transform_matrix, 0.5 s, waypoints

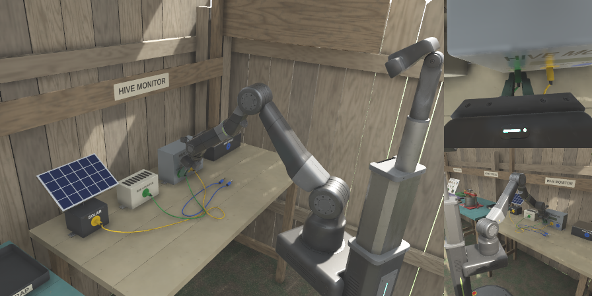R 702 265 54, 45 21 -87, 43 -90 0, 14. Base. Camera -656 884 841, 78 -48 -40, -50 -86 4
matrix: 0.780 0.435 0.449 0.702 0.378 -0.901 0.215 0.265 0.498 0.002 -0.867 0.054; gripper: 0.014
base: 0.000 0.000 0.000

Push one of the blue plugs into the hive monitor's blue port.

matrix: 0.780 0.435 0.450 0.699 0.378 -0.900 0.216 0.264 0.499 0.002 -0.867 0.059; gripper: 0.034
